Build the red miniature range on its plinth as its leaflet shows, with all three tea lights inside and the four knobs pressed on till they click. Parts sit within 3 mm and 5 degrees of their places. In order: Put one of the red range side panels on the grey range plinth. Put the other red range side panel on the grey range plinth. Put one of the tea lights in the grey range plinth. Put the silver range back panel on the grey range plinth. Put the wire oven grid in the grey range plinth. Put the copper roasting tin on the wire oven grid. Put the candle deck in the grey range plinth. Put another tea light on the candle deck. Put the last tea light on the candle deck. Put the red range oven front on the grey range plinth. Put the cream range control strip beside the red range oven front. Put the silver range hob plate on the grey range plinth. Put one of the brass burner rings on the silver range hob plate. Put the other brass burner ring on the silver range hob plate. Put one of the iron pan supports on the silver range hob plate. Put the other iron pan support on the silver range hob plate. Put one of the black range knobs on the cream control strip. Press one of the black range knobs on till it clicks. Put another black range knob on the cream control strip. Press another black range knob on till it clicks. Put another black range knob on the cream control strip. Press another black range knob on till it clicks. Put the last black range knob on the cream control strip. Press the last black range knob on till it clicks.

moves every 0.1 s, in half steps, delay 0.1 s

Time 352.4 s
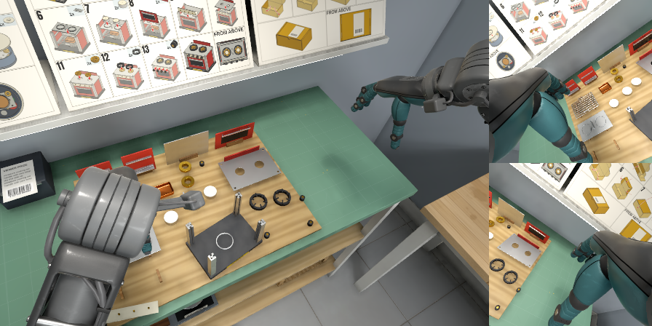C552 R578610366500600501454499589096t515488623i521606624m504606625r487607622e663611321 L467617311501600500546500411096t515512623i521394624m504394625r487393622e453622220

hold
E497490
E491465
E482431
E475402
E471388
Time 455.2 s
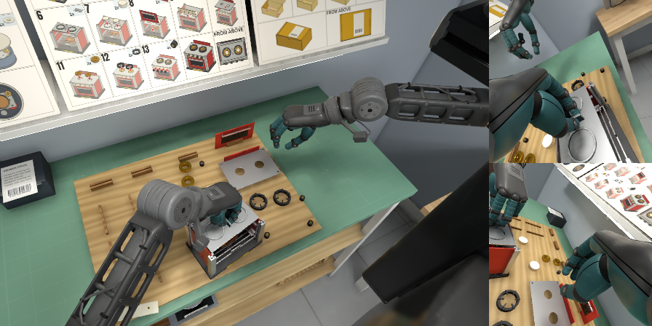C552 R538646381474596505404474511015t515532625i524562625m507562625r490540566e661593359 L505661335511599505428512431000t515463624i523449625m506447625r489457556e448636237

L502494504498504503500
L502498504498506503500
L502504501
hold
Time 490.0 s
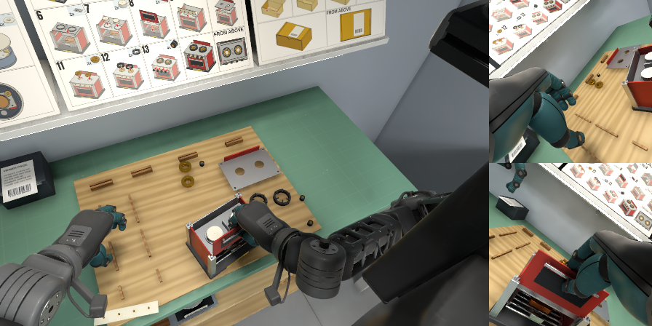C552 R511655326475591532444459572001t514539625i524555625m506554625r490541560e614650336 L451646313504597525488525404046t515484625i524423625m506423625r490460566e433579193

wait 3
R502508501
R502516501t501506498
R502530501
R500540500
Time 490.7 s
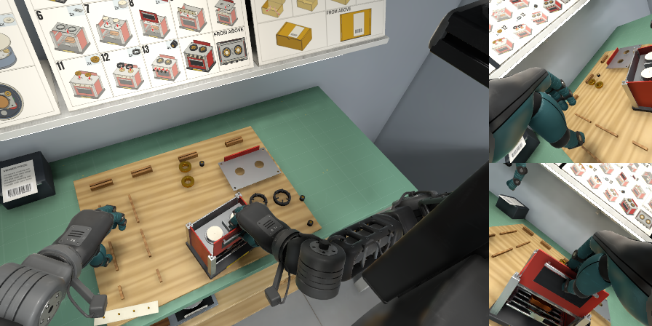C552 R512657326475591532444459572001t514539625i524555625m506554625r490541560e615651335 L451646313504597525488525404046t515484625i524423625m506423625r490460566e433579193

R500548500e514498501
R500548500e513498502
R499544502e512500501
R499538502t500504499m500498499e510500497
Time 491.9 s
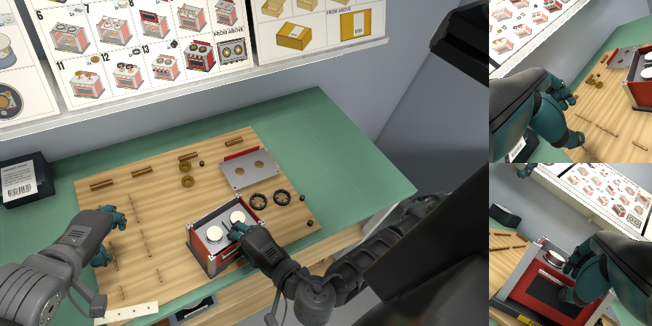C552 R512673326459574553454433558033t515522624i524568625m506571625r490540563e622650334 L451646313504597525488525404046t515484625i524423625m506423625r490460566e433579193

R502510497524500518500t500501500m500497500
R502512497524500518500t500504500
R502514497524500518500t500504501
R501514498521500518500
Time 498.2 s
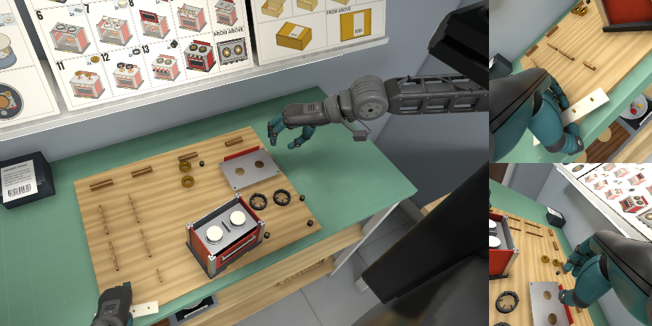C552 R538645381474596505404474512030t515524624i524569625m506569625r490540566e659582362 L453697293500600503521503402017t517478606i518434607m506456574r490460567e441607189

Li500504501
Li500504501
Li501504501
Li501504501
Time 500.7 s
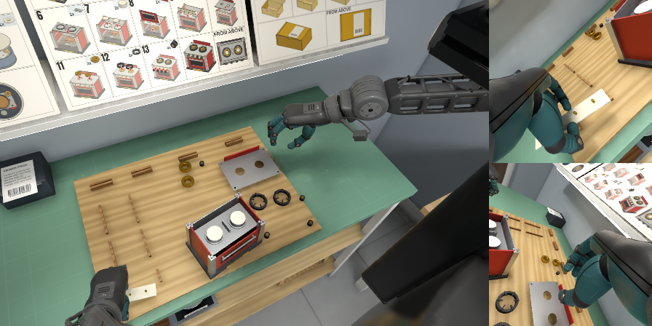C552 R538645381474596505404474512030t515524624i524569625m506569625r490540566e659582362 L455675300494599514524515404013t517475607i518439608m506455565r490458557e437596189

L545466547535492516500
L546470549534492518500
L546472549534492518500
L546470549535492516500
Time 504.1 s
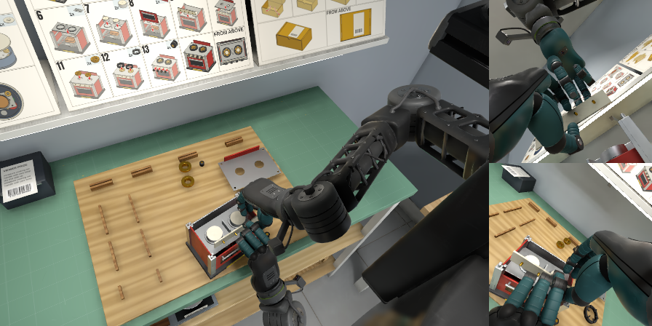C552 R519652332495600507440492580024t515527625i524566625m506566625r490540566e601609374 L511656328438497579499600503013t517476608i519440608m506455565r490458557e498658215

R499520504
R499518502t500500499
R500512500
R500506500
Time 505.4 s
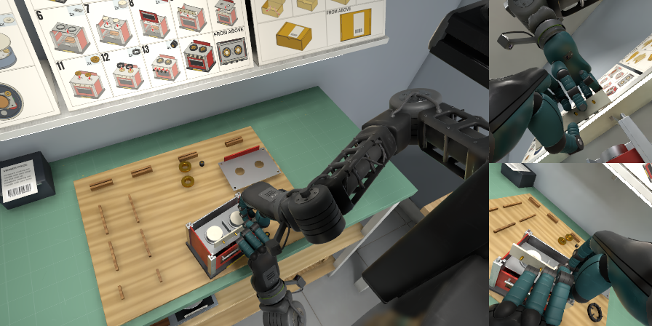C552 R518656333495600506440492580006t516535624i524555626m506556626r490540566e602610373 L511656328438497579499600503013t517476608i519440608m506455565r490458557e498658215

Rt500504501m500496500
Rt500501500m500499499
Rt501504498i499496498m500498498r500500499
Rt501507497i498495498m500497498r500500497
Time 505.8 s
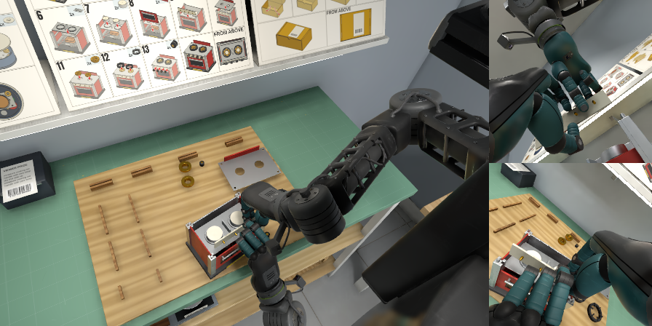C552 R518656333495600506440492580001t515536625i524552626m506552625r490540566e602610373 L511656328438497579499600503013t517476608i519440608m506455565r490458557e498658215

hold
Rt500507498r500500497
Rr500500497 Lt498498498
Rr500500497
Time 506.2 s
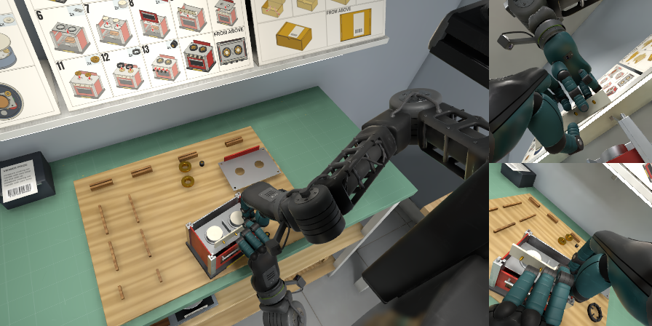C552 R518656333495600506440492580000t515537624i524551626m507552625r490540562e602610373 L511656328438497579499600503013t517476608i519440608m506455565r490458557e498658215

Rt501507498r500500497
Lt499499499i500504498
Rr500501498 Lt500499500i500501499
Lt500501500i500499500
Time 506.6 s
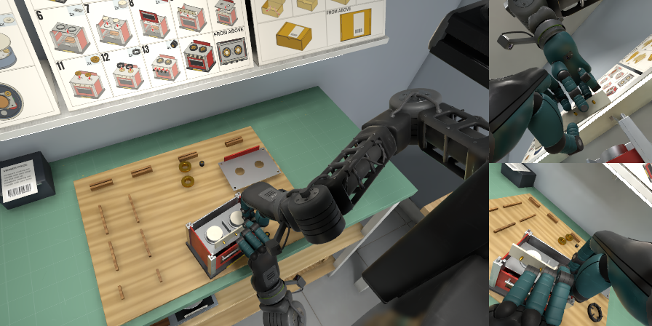C552 R518656333495600506440492580000t515537624i524551626m507552625r490540559e602610373 L511656328438497579499600503014t517476607i518440608m506455565r490458557e498658215

Lt500504500i500497500
Rr500501499 Lt500506501i500495500
Lt499506500i499489500m500501504r500501504
Lt500500499m500501507r500501505
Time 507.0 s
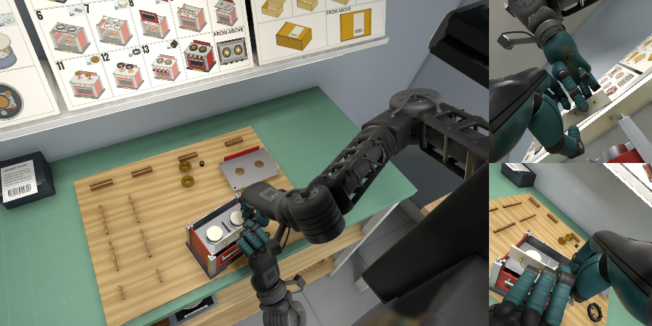C552 R518656333495600506440492580000t515537624i524551626m507552625r490542558e602610373 L511656328438497579499600503022t516482608i518433608m506456566r490458558e498658215

Lt500497499i499494500m500501507r500501506
L501500498m500500505r500501504
L509500487r500501503
L520500473
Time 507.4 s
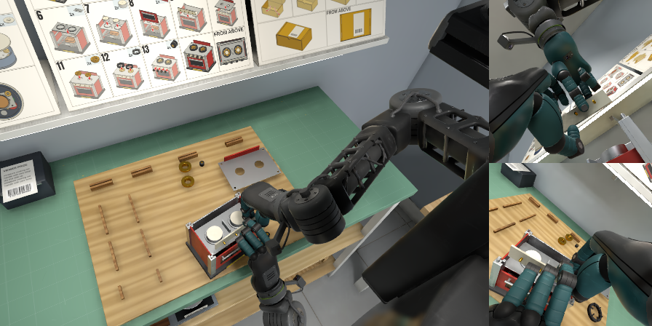C552 R518656333495600506440492580000t515537624i524551626m507552625r490542557e602610373 L511656328438497579499600503022t516479607i517427608m506457573r490460565e498658214

L524500463m500500501r500500501
L519500460
L495498456
L465496450e473482453
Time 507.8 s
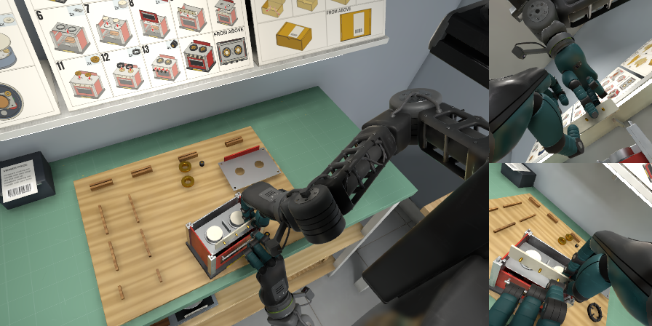C552 R518656333495600506440492580000t515537624i524551626m507552625r490542557e602610373 L514656320438497579499600502022t516479607i517427608m506457574r490460566e497656208

L434494442
L419494438498500499500t500504500i499494499
R498506496502498501500 L408492446492504497500t499507502i498493501
R499512492504496501500 L407488462484508495500
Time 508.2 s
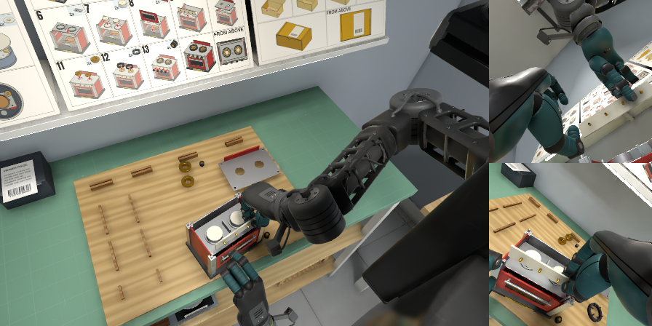C552 R518656333495600507440492579000t515537624i524551626m507552625r490542557e602610373 L499654308440500580500600500028t516483607i516423608m506457574r490460566e485649196

R499510492 L416488486475510494500t499503501
L432490508470514490500
L448492524467516491500
L453492527467516491500
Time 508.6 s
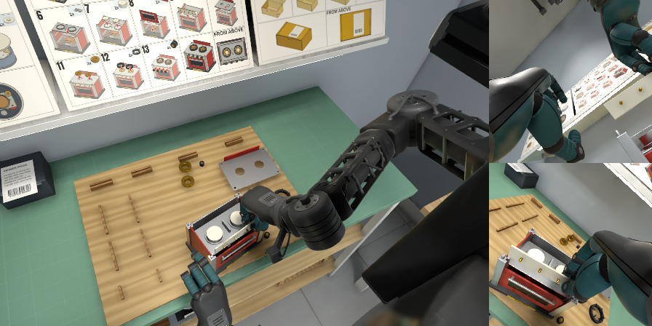C552 R518658332495600508439490578000t515537624i524551626m507552625r490542557e601611373 L485653308449519584504598480032t515486608i515421609m506457574r490460566e470638188

L453492530467516491500
L455492531467516491500
L453490530467516491500
L453490530467516491500
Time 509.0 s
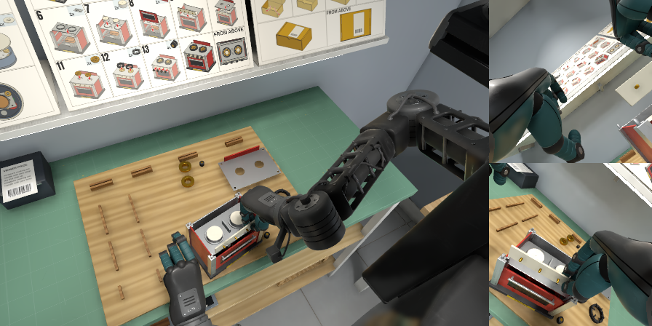C552 R518658332495600508439490578000t515537624i524551626m507552625r490542557e601611373 L476652315460542582507590457032t515486608i515421609m506457574r490460566e458628186

L452490529465516490500
L452490529465518490500
L451488526467518491500
L450488525467516491500
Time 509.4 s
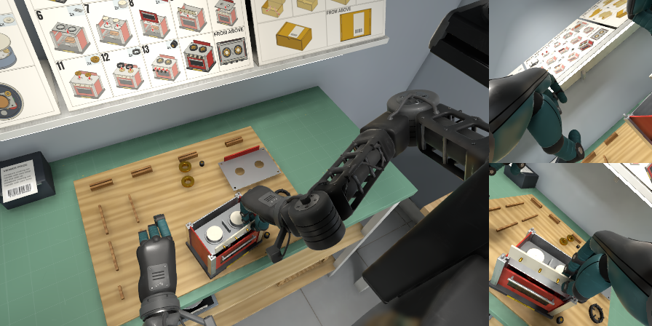C552 R518658332495600508439490578000t515537624i524551626m507552625r490542557e601611373 L468651321474563573505577436032t515486608i515421609m506457574r490460566e447616189

L449488522465516490500
L447486518465516490500
L451486509465516490500
L457486501468516489500
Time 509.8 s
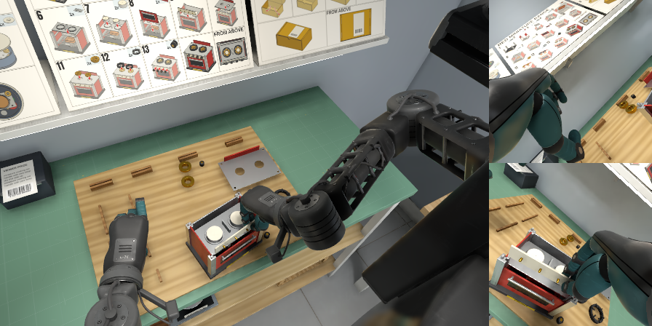C552 R518658332495600508439490578000t515537624i524551626m507552625r490542557e601611373 L458649324486580558501559419032t515486608i515421609m506457574r490460566e436600194

R500500500 L469486492470514490500
L476488485474512491500
Rt500508498i500496499m499498500 L483490480476512492500
L486492475476512492500
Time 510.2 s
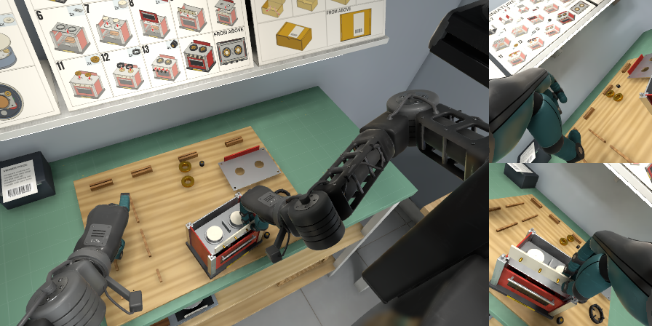C552 R518658332495600508439490578000t515537624i524551626m506552625r490542557e601611373 L453647320496591542495542409032t515486608i515421609m506457574r490460566e433587194

L490490473478512493500
L493492472480510493500
L495494476482508494500
L499494484486506495500
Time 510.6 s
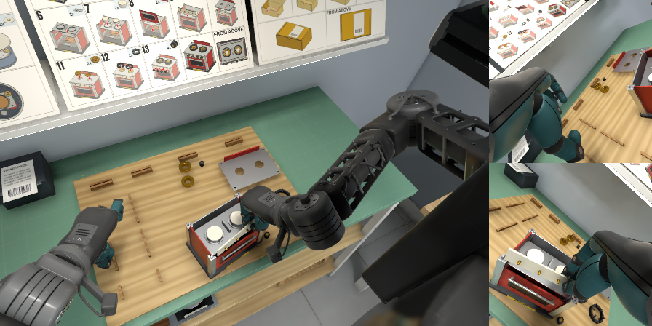C552 R518658332495600508439490578000t514537624i525550626m506553626r490542557e601611373 L452646314503596529490529405032t515486608i515421609m506457574r490460566e433581193

L500496493
hold
L500502500
hold
R500500500502502501500
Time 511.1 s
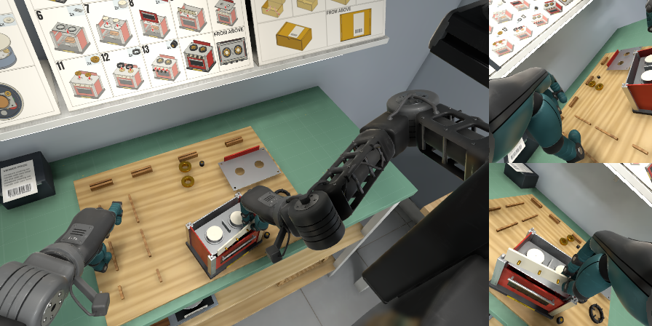C552 R518658332495600508439490578000t514537624i525550626m506553626r490542557e601611373 L452645313504597526489526404032t515486608i515421609m506457574r490460566e433581192

R498500499502508504500
R498502499504512505500
R498504499505514506500e480508493
R498506499506512505500m500496498
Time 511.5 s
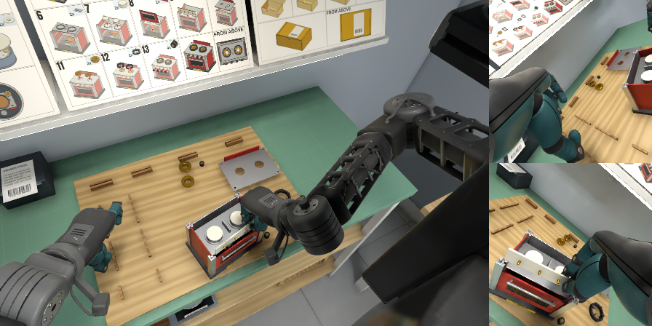C552 R518658332492599511445486582000t514537624i525550626m506553626r490542557e599612372 L452645313504597526489526404032t515486608i515421609m506457574r490460566e433581193

R498510499
R500514500
R500516500
R500512500
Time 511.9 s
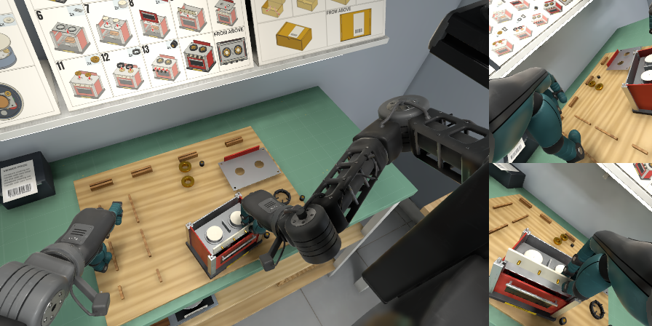C552 R518660332491599513447484584000t514537624i525550626m506552626r490542557e598614371 L452645313504597526489526404032t515486608i515421609m506457574r490460566e433581193

R500508500
hold
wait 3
Rt502508498
hold
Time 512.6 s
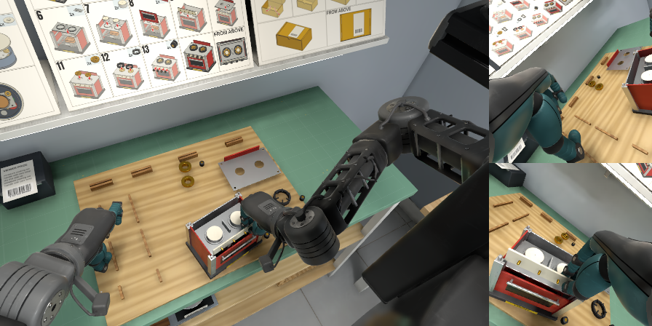C552 R518662332491599513447484583000t514537624i525550626m506552626r490542557e598614371 L452645313504597526489526404032t515486608i515421609m506457574r490460566e433581192

hold
R500500500497500500500
hold
R502504501
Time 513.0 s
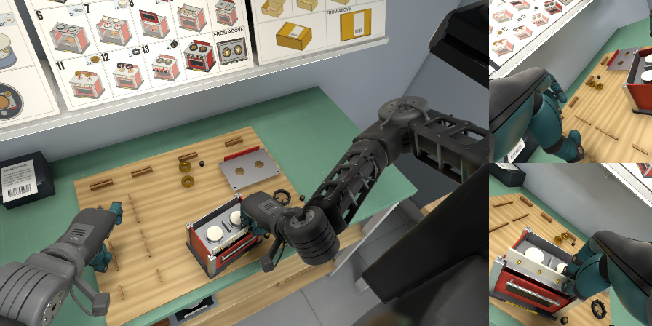C552 R517662332491599512447485584000t515537625i525550626m506552626r490542557e599614371 L452645313504597526489526404032t515486608i515421609m506457574r490460566e433581192

R500508500499498502500
hold
R501504498
R502500501
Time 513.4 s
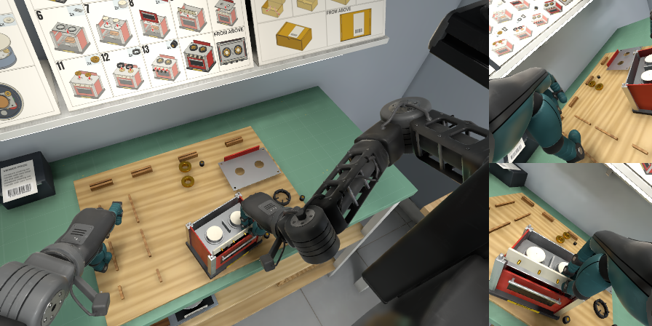C552 R518663332491599511447485583000t515537625i525550626m506552626r490542557e600615371 L452645313504597526489526404032t515486608i515421609m506457574r490460566e433581192

hold
R499500504
R496502502
R496504499
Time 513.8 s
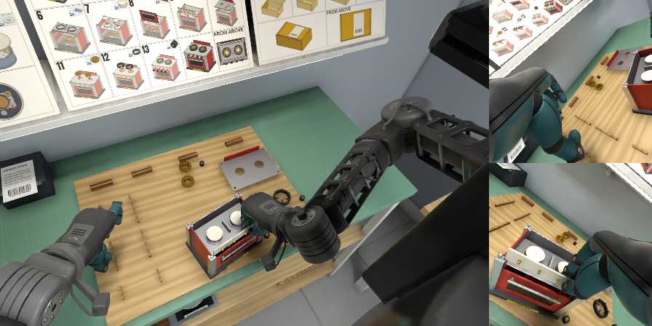C552 R518663332491599511447485583000t515537625i525550626m506552626r490542557e600614371 L452645313504597526489526404032t515486608i515421609m506457574r490460566e433581192

R498502496
R501504498
R503504500
hold
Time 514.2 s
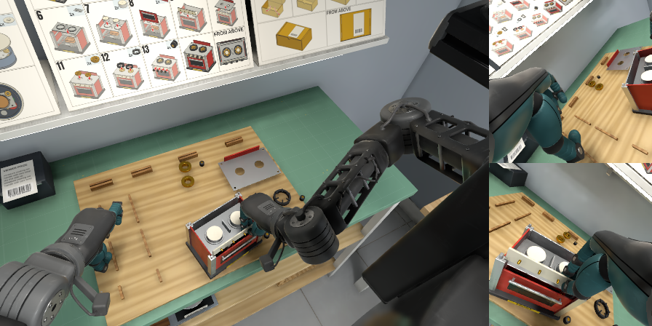C552 R517664332491599511447485583000t515537625i525550626m506552626r490542557e600615371 L452645313504597526489526404032t515486608i515421609m506457574r490460566e433581193

hold
hold
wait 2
R500508500
R499514502
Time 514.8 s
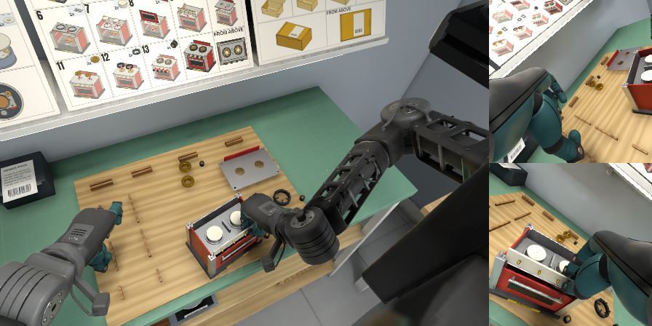C552 R518664332491599511447485583000t515537625i525550626m506552626r490542557e600615371 L452645313504597526489526404032t515486608i515421609m506457574r490460566e433581192

R500518500
R500516500
R500516500
R499516502e497498500
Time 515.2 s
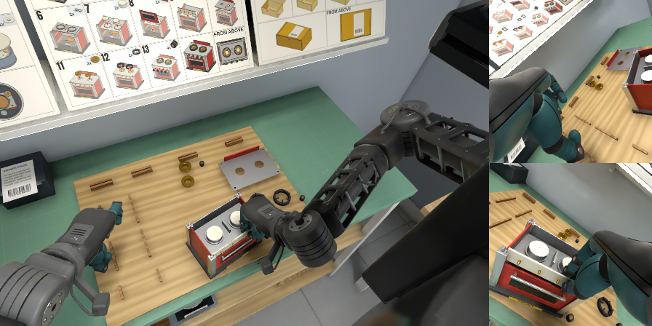C552 R518668332491599511447485583000t515537625i525550626m506552626r490542557e600617370 L452645313504597526489526404032t515486608i515421609m506457574r490460566e433581192

R500510500e497496500
hold
hold
hold
hold
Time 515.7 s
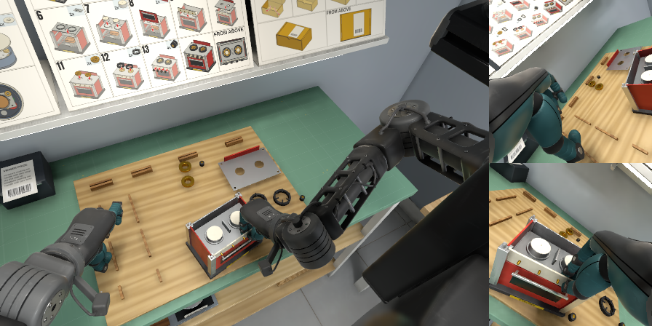C552 R518669332491599511447485583000t515537625i525550626m506552626r490542557e600616370 L452645313504597526489526404032t515486608i515421609m506457574r490460566e433581193

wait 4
R501500498t501504498i499498499m500498499
R504500495t501500500i500501500m500499500
Rt500498500i500503500m500502500
Rt500496500i501505501m500505500
Rt500495500i500511501m500507500r500499502
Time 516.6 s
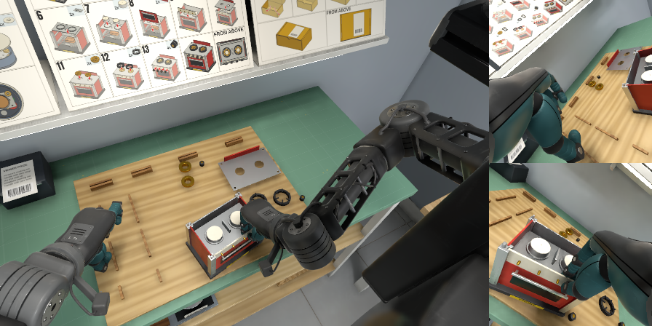C552 R518669332490599512447485583002t515535625i524551626m506554626r490542557e600616370 L452645313504597526489526404032t515486608i515421609m506457574r490460566e433581193

Rt500498500i500512499m500505500r500499505
Rt500501500i499508498r500499506
R500500500i500501499r500499505
R500498500r500499503
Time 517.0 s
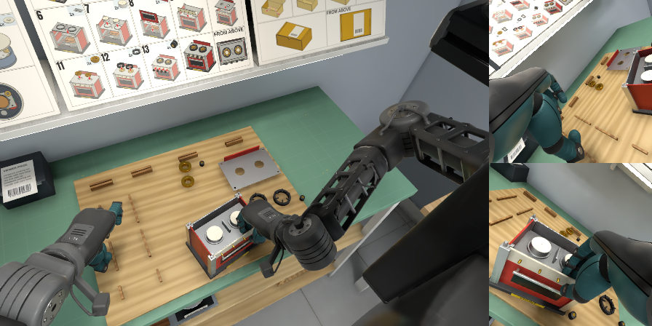C552 R518669331491599511447485583013t515533625i524562625m506560626r490541563e600616370 L452645313504597526489526404032t515486608i515421609m506457574r490460566e433581193

R500482500t500501500r500500502
R499464504t500495500i500504500m500505499
R498456526497500498500r500500501
R497462552495500496500m500504500
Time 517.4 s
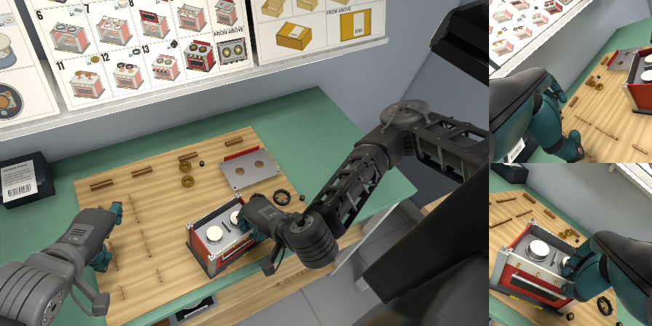C552 R518664332491599511447486583016t515531625i524562625m506562625r490541566e601614371 L452645313504597526489526404032t515486608i515421609m506457574r490460566e433581193

R495476581492502494500e545458523
R495492598490504493500e552458521
R493498609489504495500e551462515
R493500609489504495500e546466511
